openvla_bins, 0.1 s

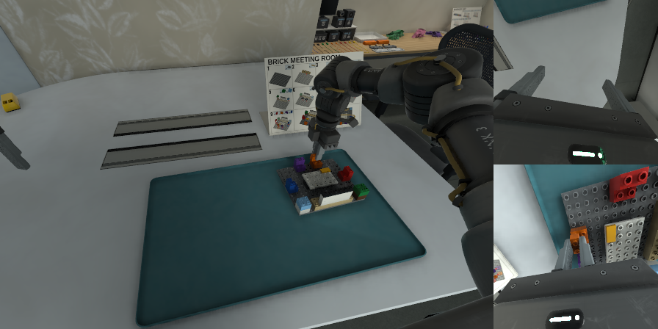R 245 -35 787, 0 71 70, 26 68 -69, 14. L -410 39 353, 0 71 70, -19 69 -70, 110. Base. Camera 581, 0 -71 -70

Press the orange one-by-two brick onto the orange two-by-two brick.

128 128 128 128 128 128 1 128 128 128 128 128 128 255 128 128 128
